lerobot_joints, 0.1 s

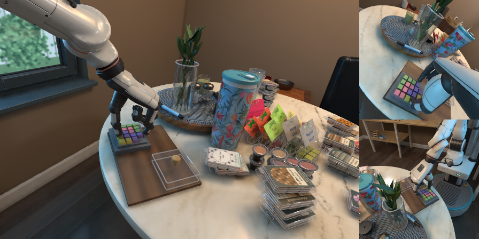R joints -2 3 117 -34 40 34, 600 -6 59, -9 6 -99, 90 -43 -11, 39, tips 20 24 176, 21 106 178, 9 63 91, -14 60 81, -32 59 73. Torso joints 322. Camera 268 -424 401, 70 53 -49, 65 -75 11
{"j1.pos": -2.1, "j2.pos": 3.2, "j3.pos": 116.7, "j4.pos": -33.8, "j5.pos": 39.9, "j6.pos": 34.1, "grip.pos": 29, "thumb_x.pos": 20.2, "thumb_y.pos": 24.3, "thumb_z.pos": 176.3, "index_x.pos": 21.2, "index_y.pos": 106.2, "index_z.pos": 177.8, "middle_x.pos": 8.9, "middle_y.pos": 62.8, "middle_z.pos": 91.1, "ring_x.pos": -13.6, "ring_y.pos": 60.2, "ring_z.pos": 80.7, "little_x.pos": -32.0, "little_y.pos": 59.0, "little_z.pos": 73.1, "t1.pos": 321.9}

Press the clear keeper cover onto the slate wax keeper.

{"j1.pos": -1.5, "j2.pos": 2.0, "j3.pos": 115.7, "j4.pos": -32.5, "j5.pos": 41.4, "j6.pos": 30.6, "grip.pos": 28, "thumb_x.pos": 21.1, "thumb_y.pos": 25.5, "thumb_z.pos": 176.3, "index_x.pos": 21.3, "index_y.pos": 105.7, "index_z.pos": 177.8, "middle_x.pos": 8.9, "middle_y.pos": 61.4, "middle_z.pos": 101.4, "ring_x.pos": -14.2, "ring_y.pos": 58.2, "ring_z.pos": 88.0, "little_x.pos": -31.5, "little_y.pos": 57.1, "little_z.pos": 78.6, "t1.pos": 322.0}
